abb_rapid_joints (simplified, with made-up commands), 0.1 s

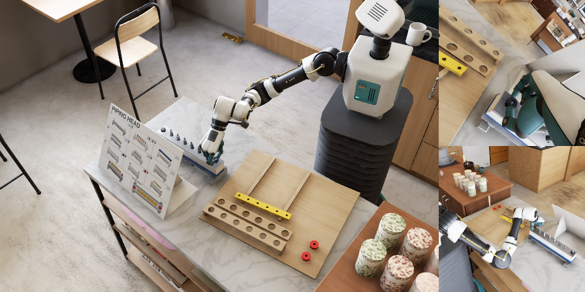R joints 24 51 109 45 -83 17, 518 -438 909, 1 -1 -100, 100 -5 1, 8, tips 18 31 106, 18 62 107, 6 45 65, -10 42 57, -21 41 52. Torso joints 264. Base. Camera 1431 194 2160, -57 -38 -73, -50 86 -6
MoveAbsJ [23.8,50.7,109.0,45.2,-83.3,16.8], v10, fine, tool0;
g_MoveTo 7.8;
Set_thumb [18.0,30.6,106.5];
Set_index [18.4,62.0,107.5];
Set_middle [6.1,44.8,64.8];
Set_ring [-10.0,42.3,57.4];
Set_little [-21.3,40.9,51.9];
Set_torso [264.4];
Set_base [0.0,0.0,0.0];

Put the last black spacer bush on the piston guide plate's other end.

MoveAbsJ [23.2,50.1,108.6,44.5,-82.6,16.4], v40, fine, tool0;
g_MoveTo 4.3;
Set_thumb [18.2,32.2,105.3];
Set_index [18.4,58.3,105.8];
Set_middle [6.1,44.1,65.4];
Set_ring [-10.1,42.5,57.3];
Set_little [-20.9,40.9,51.8];
Set_base [-0.1,-0.2,0.0];
